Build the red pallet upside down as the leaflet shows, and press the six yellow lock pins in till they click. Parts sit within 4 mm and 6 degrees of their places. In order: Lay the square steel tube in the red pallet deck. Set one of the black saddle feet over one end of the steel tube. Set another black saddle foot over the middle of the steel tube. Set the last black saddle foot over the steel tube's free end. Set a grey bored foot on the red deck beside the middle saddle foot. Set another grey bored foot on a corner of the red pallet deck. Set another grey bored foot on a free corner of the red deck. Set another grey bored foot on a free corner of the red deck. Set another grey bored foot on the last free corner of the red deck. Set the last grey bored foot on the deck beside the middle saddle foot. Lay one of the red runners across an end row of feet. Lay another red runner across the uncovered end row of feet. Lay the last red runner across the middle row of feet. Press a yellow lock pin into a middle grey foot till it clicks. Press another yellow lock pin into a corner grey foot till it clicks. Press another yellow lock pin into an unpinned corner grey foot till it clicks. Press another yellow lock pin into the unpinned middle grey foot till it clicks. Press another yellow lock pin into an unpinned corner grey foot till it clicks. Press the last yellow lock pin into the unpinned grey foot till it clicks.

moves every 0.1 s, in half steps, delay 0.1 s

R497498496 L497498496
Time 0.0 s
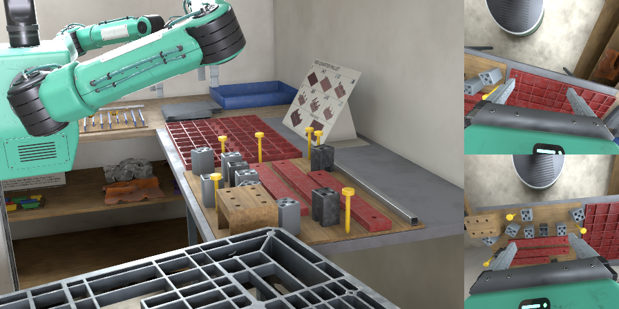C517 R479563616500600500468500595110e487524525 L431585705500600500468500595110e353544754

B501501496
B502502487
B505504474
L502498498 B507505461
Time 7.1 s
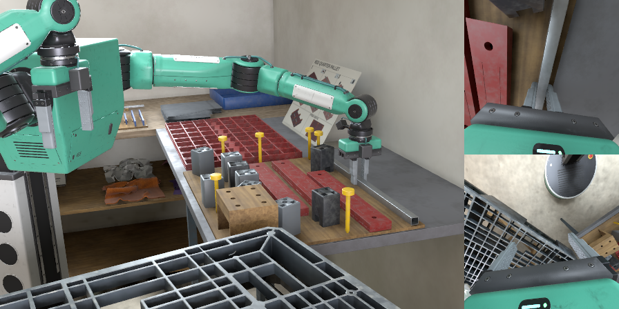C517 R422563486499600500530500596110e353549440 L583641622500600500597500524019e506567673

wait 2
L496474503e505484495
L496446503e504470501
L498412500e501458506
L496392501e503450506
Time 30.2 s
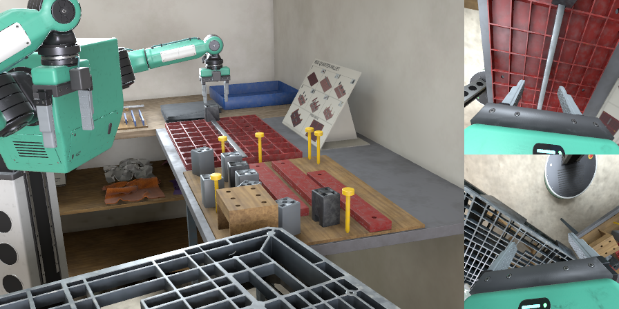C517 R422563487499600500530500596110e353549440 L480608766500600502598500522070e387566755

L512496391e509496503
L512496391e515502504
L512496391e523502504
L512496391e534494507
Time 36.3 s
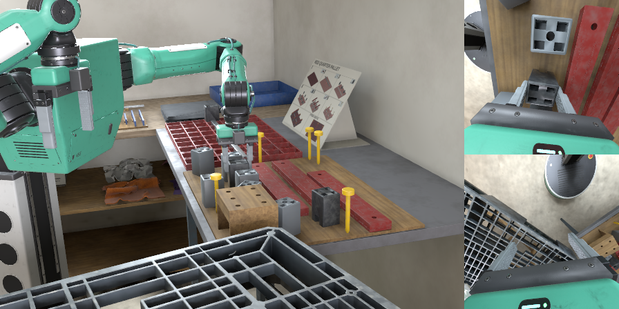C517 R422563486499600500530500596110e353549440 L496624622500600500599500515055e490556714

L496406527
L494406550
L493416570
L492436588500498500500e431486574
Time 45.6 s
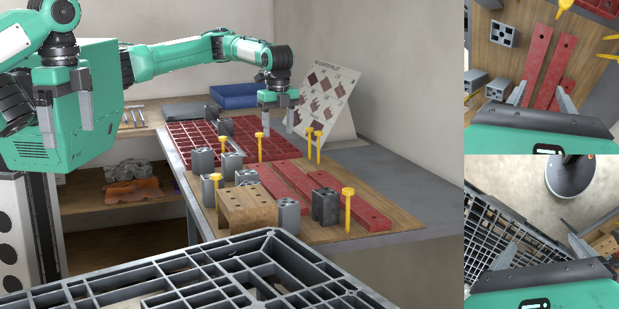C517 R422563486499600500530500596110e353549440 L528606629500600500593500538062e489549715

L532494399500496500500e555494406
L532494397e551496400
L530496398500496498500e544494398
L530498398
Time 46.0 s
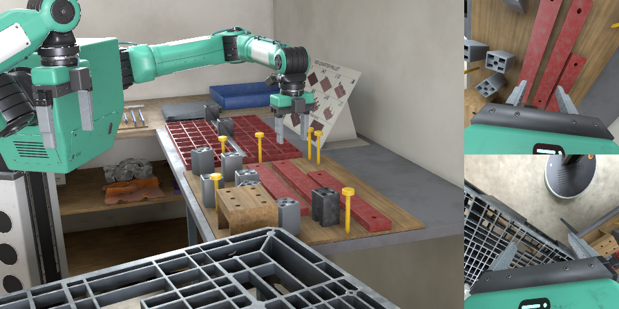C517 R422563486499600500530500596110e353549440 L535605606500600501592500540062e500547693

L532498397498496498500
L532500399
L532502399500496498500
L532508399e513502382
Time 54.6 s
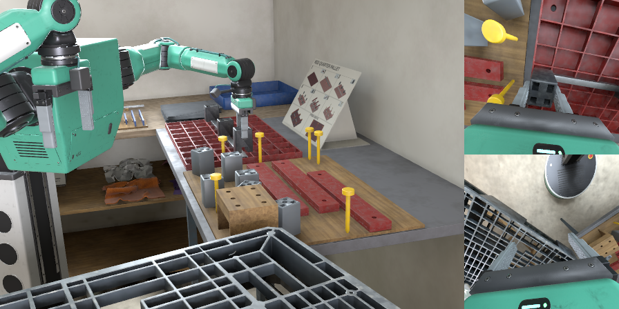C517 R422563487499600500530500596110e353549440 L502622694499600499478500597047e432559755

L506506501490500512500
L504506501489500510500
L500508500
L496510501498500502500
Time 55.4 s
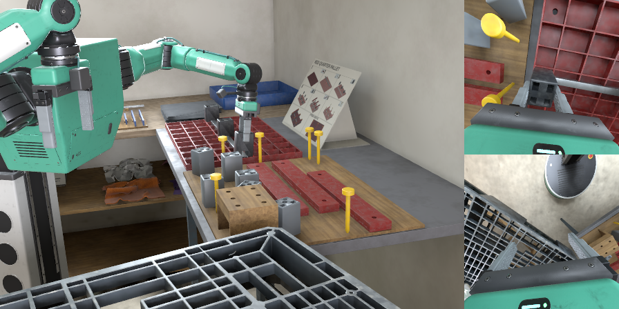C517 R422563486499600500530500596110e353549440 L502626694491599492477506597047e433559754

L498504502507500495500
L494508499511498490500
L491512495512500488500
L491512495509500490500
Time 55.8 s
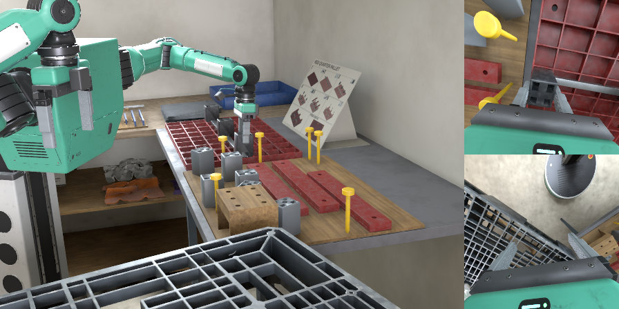C517 R422563486499600500530500596110e353549440 L502627694496600496477503597047e432559755

L495512497505500495500
L498510498
hold
hold
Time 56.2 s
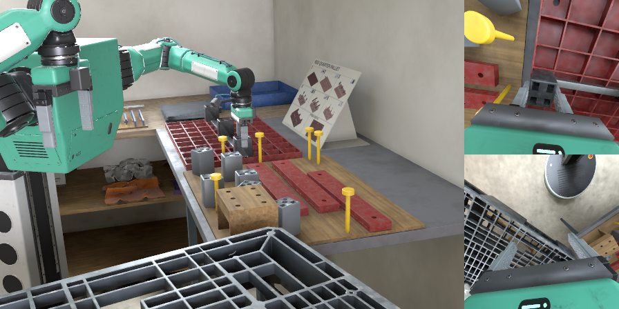C517 R422563487500600500530500596110e353549440 L501630693500600500478500597047e433559755

L498504500500500500512
hold
hold
L498498500
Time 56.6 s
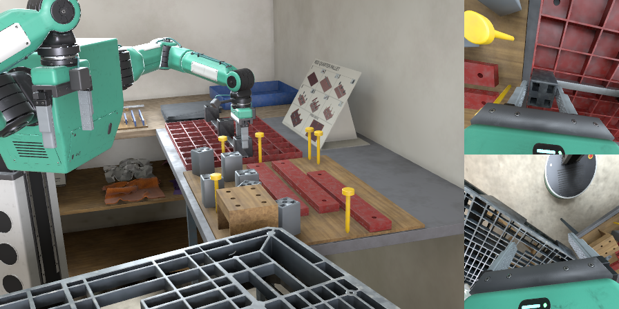C517 R422563486499600500530500596110e353549440 L501630693500600500478500597059e433559755

L496486501
L496466501
L499448494
L499436482
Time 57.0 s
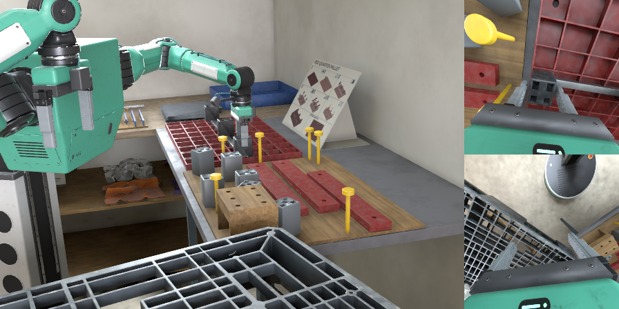C517 R422563487499600500530500596110e353549440 L501626693500600500477500597059e432559755

L497436460
L499446431
L500458413500498500503
L500470403
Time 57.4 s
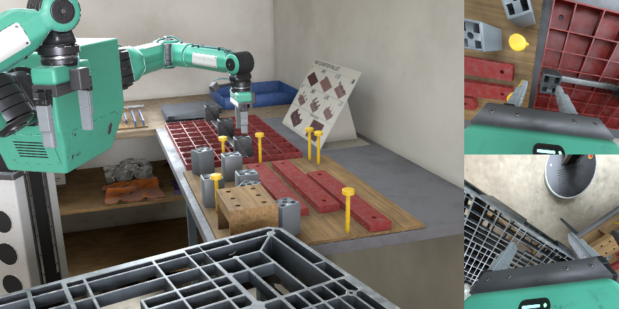C517 R422563487499600500530500596110e353549440 L501613682500600500477500597061e442557752

L498476401e587480459
L498482399e590476453
L498484401e589474447
L498486401500498500500e589476439
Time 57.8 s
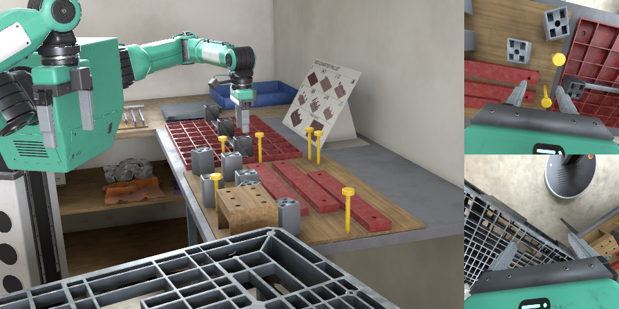C517 R422563486499600500530500596110e353549440 L501609660500600500477500597062e462552742

L500488401e587480435
L500490399e585480425
L498492399e580480420
L498494399e574480417
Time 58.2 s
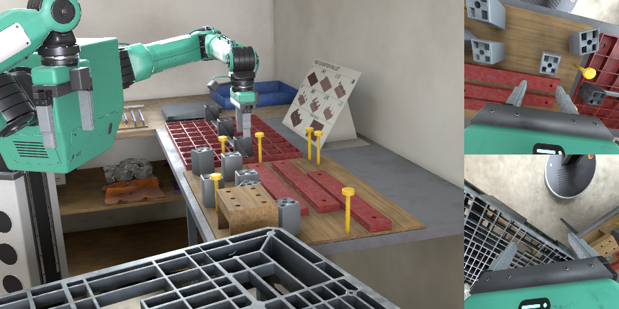C517 R422563486499600500530500596110e353549440 L501606638500600501476499597062e480547726

L500498399498498500500
L500502401
L499512405
L498524411500500498500
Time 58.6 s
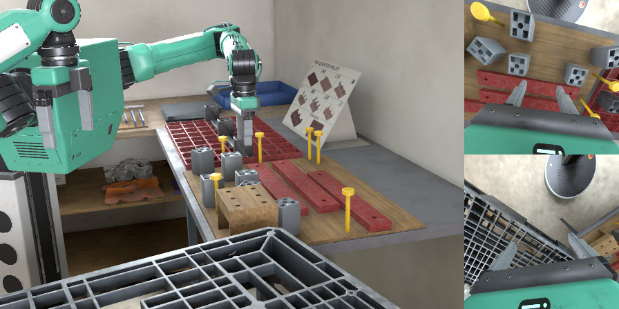C517 R422563486499600500530500596110e353549440 L502607615499600500475499597062e494545706

L499530433
L498534464e519512458
L498530488e508506485
L498520500e503508493
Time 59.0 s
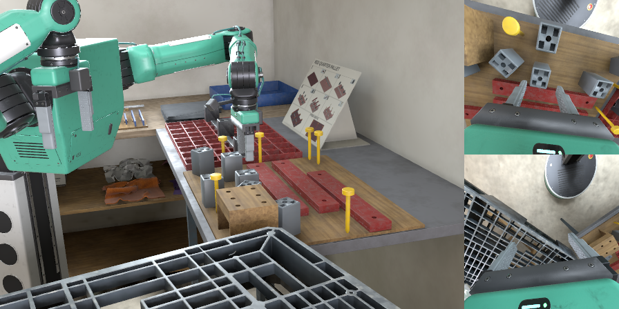C517 R422563486499600500530500596110e353549440 L501614602500600501475499597062e500547695

L500510502
L500506502
L498504502
hold
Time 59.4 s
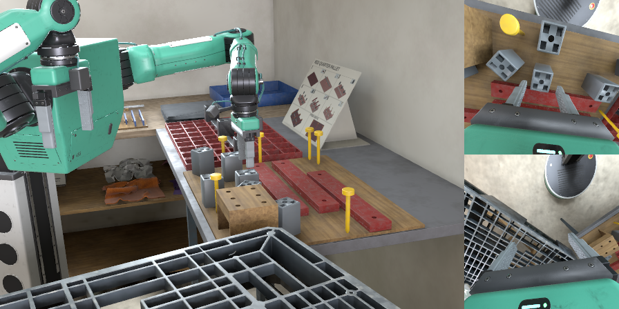C517 R422563486500600500530500596110e353549440 L502617602500600500475500597062e500548695

hold
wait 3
L499500504
hold
hold
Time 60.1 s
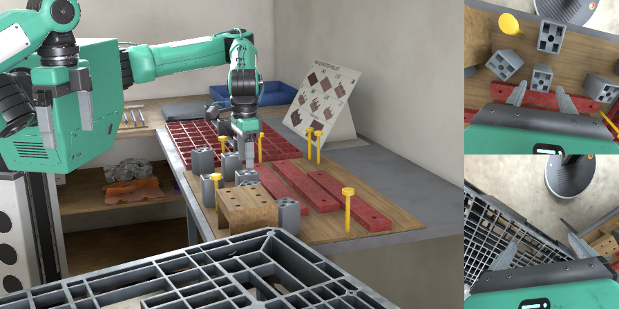C517 R422563486499600500530500596110e353549440 L502617603500600500475500597062e500549695

hold
L498514500500502500500
L498530498500504500500
L500542498
L500546500
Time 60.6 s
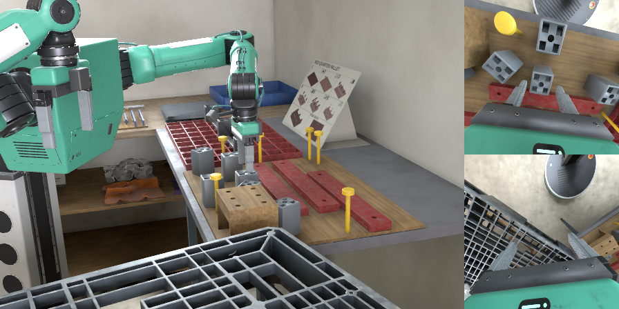C517 R422563486499600500530500596110e353549440 L501621602500600501476500597062e500552694

L498538502
L499526504
L498512502
hold
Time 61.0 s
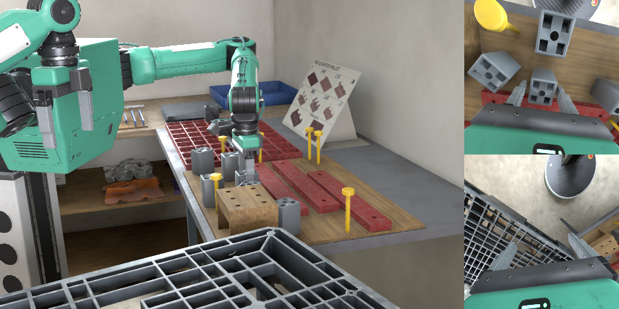C517 R422563486499600500530500596110e353549440 L502629602500600500476500597062e501555694

hold
L498498502500500500460
L500498502500500500460
L500500502498500500460
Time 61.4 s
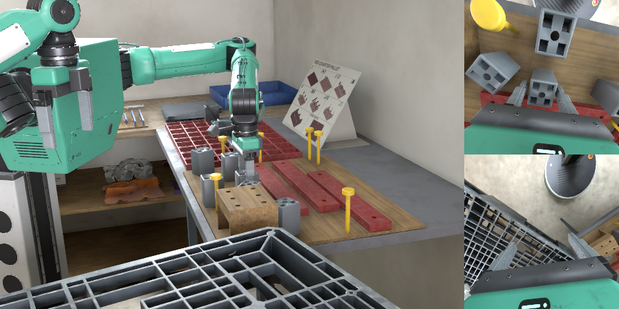C517 R422563486499600500530500596110e353549440 L501629602500600500476500597047e501555694

L498500502498500500490
L498500502500500500490
L498500502500500500490
hold
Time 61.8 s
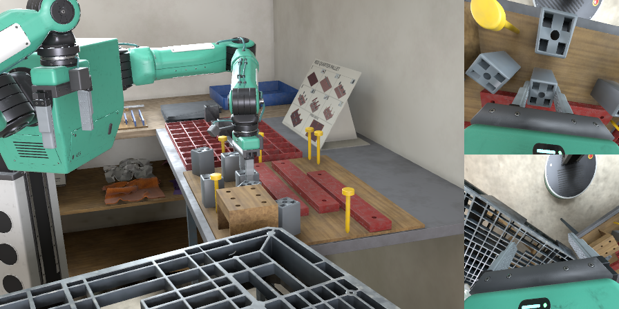C517 R422563486500600500530500596110e353549440 L502629602500600500476500597047e501555694

hold
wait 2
L498476502
L499450504e497470507
L496422515
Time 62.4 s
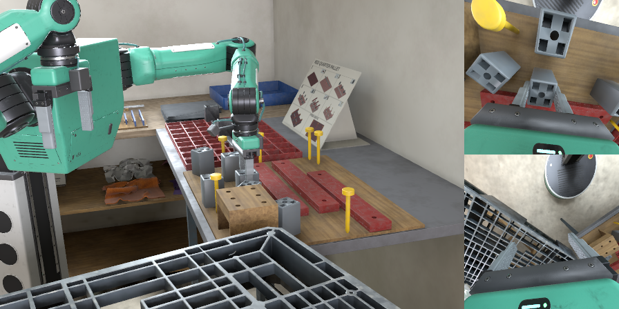C517 R422563486499600500530500596110e353549440 L502626602500600500476500597047e500552695

L494406527
L494406548
L491418568
L488436587
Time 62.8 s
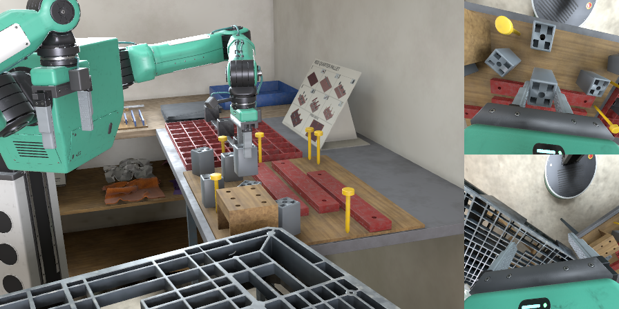C517 R422563486499600500530500596110e353549440 L501607610500600500476500597047e494544706

L485452596e442484589
L482466602
L481476606
L477486609
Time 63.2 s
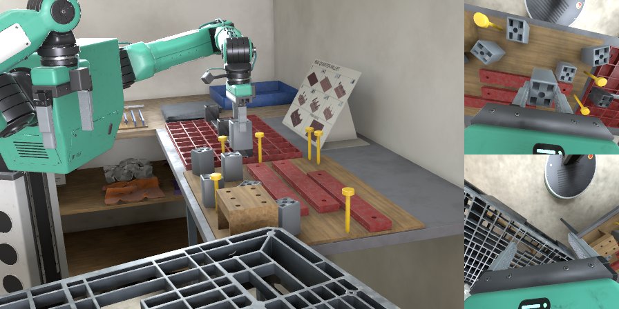C517 R422563486499600500530500596110e353549440 L498597631500600500476501597047e479544726

L475494609
L473498608
L471502606
L469504604
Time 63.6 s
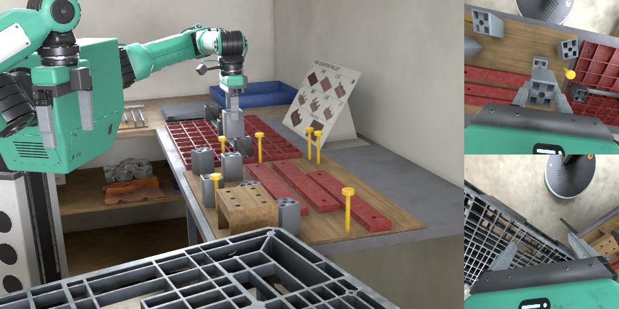C517 R422563486499600500530500596110e353549440 L493596654500600499476501597047e458551744

L467506605
L465506605
L462506603500502500500
L460506602e379542526
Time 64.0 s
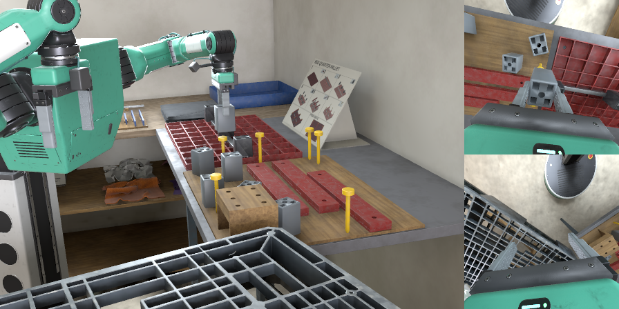C517 R422563487499600500530500596110e353549440 L485598677500600499477501597047e431559755

L458506600e379548518
L455506599e382540507
L453506599e380516499
L453504597e374486496
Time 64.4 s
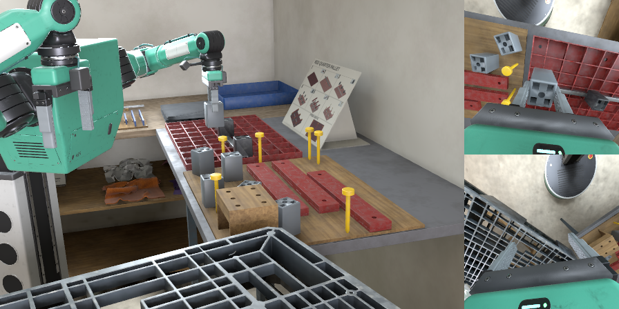C517 R422563487499600500530500596110e353549440 L476599699500600499477501597047e403567757

L449506598e372462489
L447508594e381448479
L447508594e388464474
L444514592e404490469
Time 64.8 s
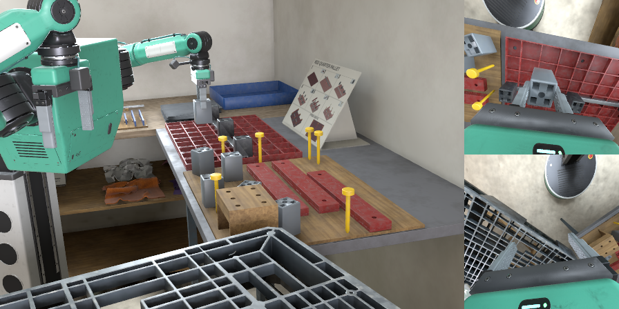C517 R422563486499600500530500596110e353548440 L466601720500600499477501597047e376559753

Re502504500 L444520590e414508468
L444524588e419510465
L443534584e429506465
L449550571e446512470
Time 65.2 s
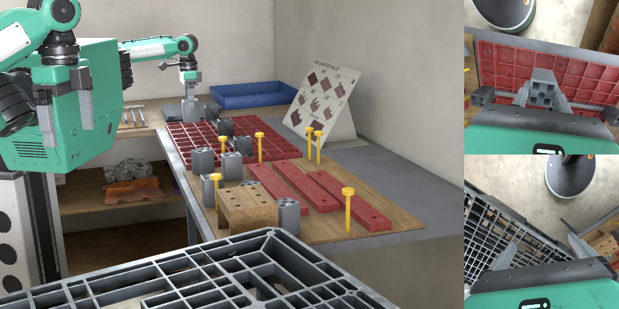C517 R422563487499600500530500596110e353548440 L453606740500600499477501597047e359560745

L459560557e460512476
L475556532e473512484
L490546512e491514493
L498528502
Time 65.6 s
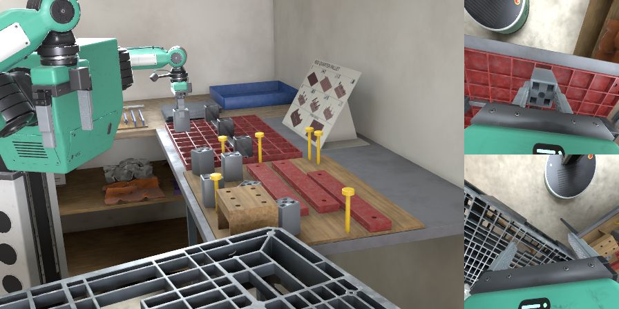C517 R422563487500600500530500596110e353549440 L446619750500600500477500597047e353563742

L500514500
L500508498
hold
L498500500
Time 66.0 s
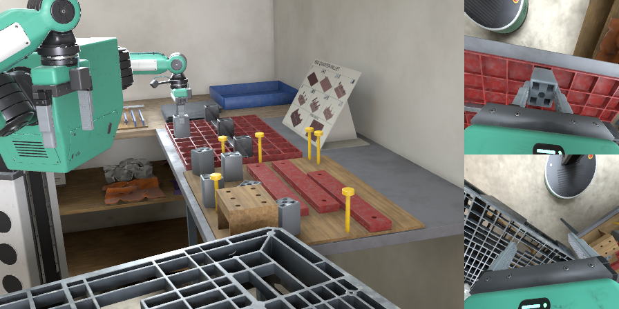C517 R422563487499600500530500596110e353549440 L446622750500600500477500597047e353564742

L498500500
hold
hold
L500498500
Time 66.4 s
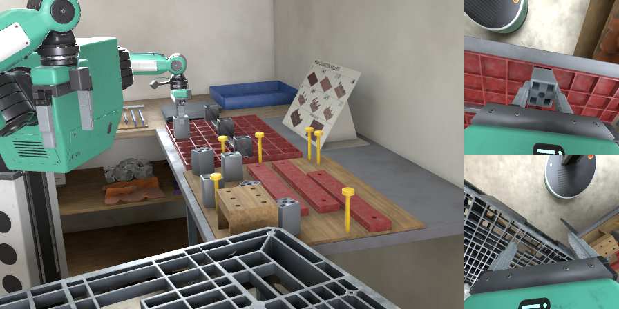C517 R422563487499600500530500596110e353549440 L446623750500600500477500597047e353564742

hold
hold
hold
L500498498
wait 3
L498506500496500490500
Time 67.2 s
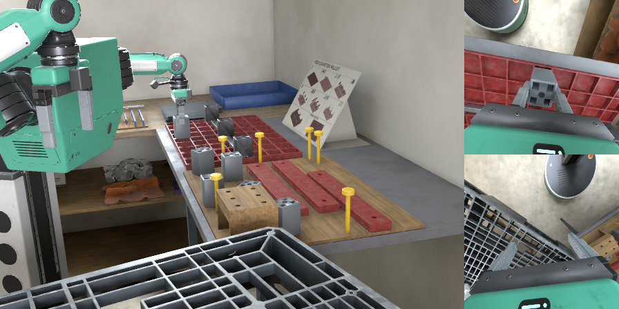C517 R422563487499600500530500596110e353549440 L446623750500600500477500597047e353564742

L498512500491500483500
L496512501492500487500
L496510501
L494506503
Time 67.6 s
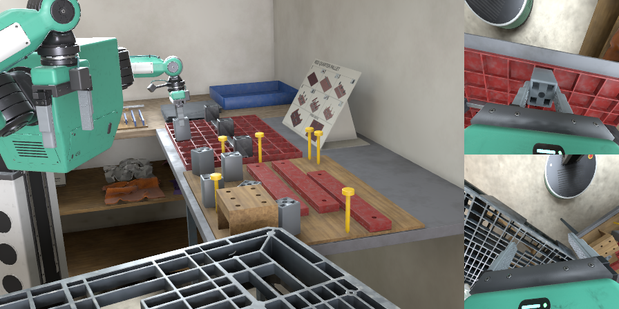C517 R422563487500600500530500596110e353549440 L446625750508600495478507597047e349568739

L493504505502500502500
L496504503505500505500
L502506498506500509500
L503510495506500509500
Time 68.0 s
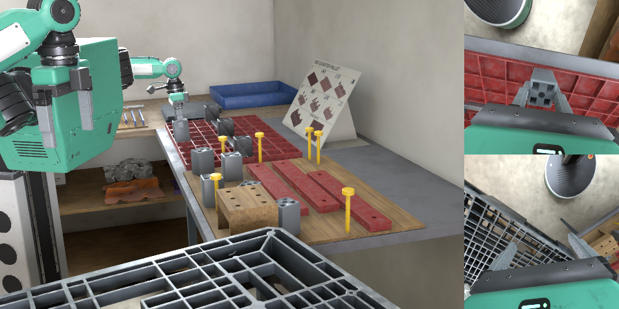C517 R422563486500600500530500596110e353549440 L445627751506600497477504597047e350566740

L505512495505500507500e516500512
L504512497
L500510500
L498506498
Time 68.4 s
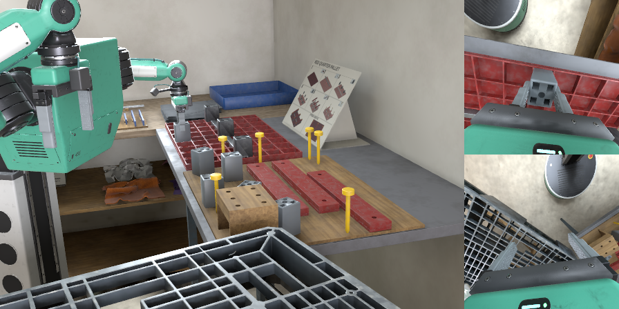C517 R422563487499600500530500596110e353549440 L446629750501600500477500597047e353566741

hold
hold
hold
L500504500498500500512
hold
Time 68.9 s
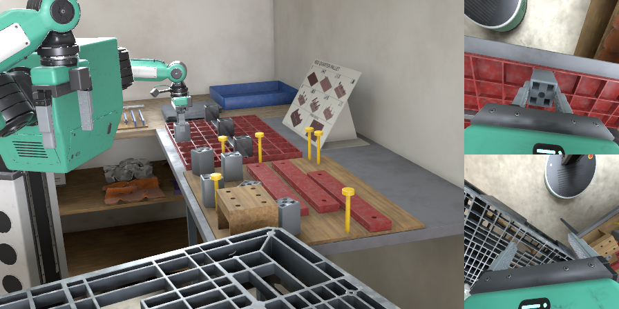C517 R422563486500600500530500596110e353549440 L446630750501600501478499597047e353566742

hold
L498500500
L498486500
L498464500
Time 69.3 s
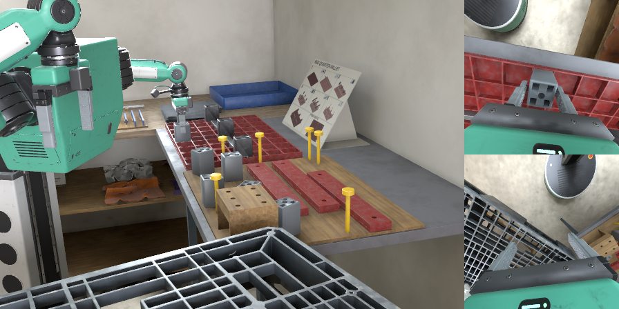C517 R422563487499600500530500596110e353549440 L446630750501600500478500597059e353566742

L503444493e502492502
L513432482
L530436463500504500500
L547450438500508500500
